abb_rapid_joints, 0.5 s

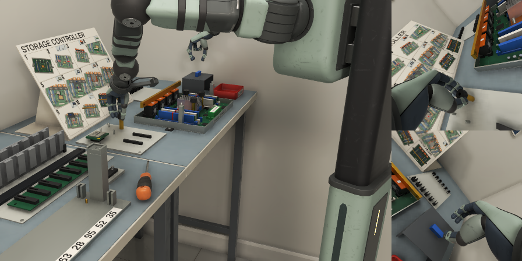R joints 117 15 4 68 -10 -16 -30, 673 -247 137, 1 -1 -100, 94 35 1, 28, tips 13 19 104, 20 60 106, 5 59 105, -8 34 55. L joints 102 51 46 97 17 12 -68, 558 243 46, 4 -4 -100, -94 34 -5, 13, tips 13 -25 104, 17 -53 106, 3 -49 105, -11 -44 102. Torso joints 805. Base. Camera -434 1052 481, 61 -71 -36, -75 -66 2
T_ROB_R: MoveAbsJ [116.7,14.9,4.2,67.7,-9.9,-16.2,-29.6], vmax, fine, tool0;
T_ROB_R: g_MoveTo 28.4;
T_ROB_R: Set_thumb [13.0,18.7,104.5];
T_ROB_R: Set_index [20.0,59.9,105.9];
T_ROB_R: Set_middle [5.0,59.5,104.9];
T_ROB_R: Set_ring [-8.3,33.8,55.5];
T_ROB_L: MoveAbsJ [101.7,50.5,46.3,97.5,17.5,12.3,-67.7], vmax, fine, tool0;
T_ROB_L: g_MoveTo 13.2;
T_ROB_L: Set_thumb [12.6,-25.2,104.4];
T_ROB_L: Set_index [17.3,-52.6,106.1];
T_ROB_L: Set_middle [3.0,-49.4,104.6];
T_ROB_L: Set_ring [-10.7,-44.3,102.3];
Set_torso [804.6];
Set_base [0.0,0.0,0.0];

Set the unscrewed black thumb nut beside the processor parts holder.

T_ROB_R: g_MoveTo 28.8;
T_ROB_R: Set_thumb [12.8,18.9,104.5];
T_ROB_R: Set_index [20.0,60.0,105.9];
T_ROB_R: Set_middle [5.0,59.5,104.8];
T_ROB_R: Set_ring [-8.3,33.8,55.6];
T_ROB_L: g_MoveTo 16.6;
T_ROB_L: Set_thumb [12.3,-22.9,103.8];
T_ROB_L: Set_index [17.7,-54.6,106.5];
T_ROB_L: Set_middle [2.8,-51.6,105.0];
T_ROB_L: Set_ring [-10.7,-46.4,102.3];
Set_base [-0.1,0.1,0.0];
